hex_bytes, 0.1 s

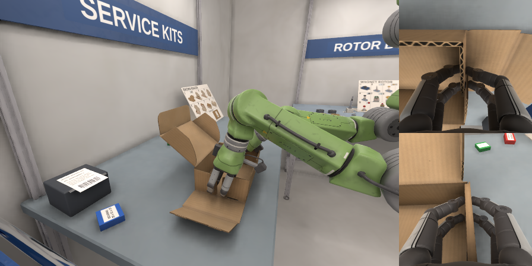R 107 309 679, -71 62 34, 43 0 90, 6, tips 19 -7 144, 18 15 145, -18 15 144, -18 -10 143. L 51 322 450, -24 96 12, -43 1 -90, 0, tips 15 5 140, 18 -10 143, -18 -4 142, -18 11 144. Base. Camera 1207, 0 31 95, 100 2 0

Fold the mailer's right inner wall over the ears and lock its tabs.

8488017D58178017E9FFF8027EE80280082780A80082280D800800800800800800800800800FFF800800800800800800800800800800800800800800800
